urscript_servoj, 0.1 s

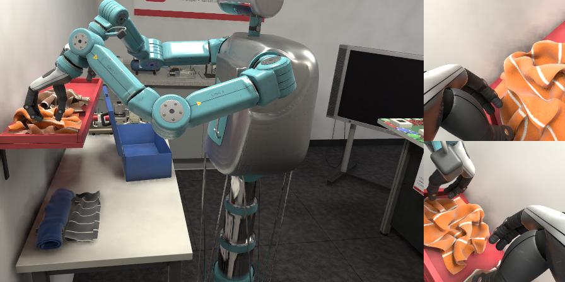R joints 82 7 -52 81 44 -93 37, 560 -4 509, 8 3 -100, 94 32 9, 50, tips 15 14 125, 21 80 126, 4 79 125. L joints 69 14 -35 76 26 -95 31, 618 160 439, 2 0 -100, -100 -3 -2, 29, tips 15 -24 125, 21 -69 126, 4 -69 125. Torso joints 530. Base. Camera 405 1156 768, -21 -90 -37, -98 20 6
servoj([1.4366, 0.1301, -0.9002, 1.4124, 0.7654, -1.6158, 0.6405]) # right
rq_move(122) # right
set_thumb([0.015, 0.014, 0.125]) # right
set_index([0.021, 0.080, 0.126]) # right
set_middle([0.004, 0.079, 0.125]) # right
servoj([1.1994, 0.2436, -0.6163, 1.3332, 0.4576, -1.6523, 0.5340]) # left
rq_move(177) # left
set_thumb([0.015, -0.024, 0.125]) # left
set_index([0.021, -0.069, 0.126]) # left
set_middle([0.004, -0.069, 0.125]) # left
set_torso([0.530])
set_base([0.000, 0.000, 0.0000])

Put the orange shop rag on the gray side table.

servoj([1.1697, 0.2226, -0.6366, 1.3305, 0.3831, -1.6700, 0.6431]) # left
set_middle([0.004, -0.068, 0.125]) # left
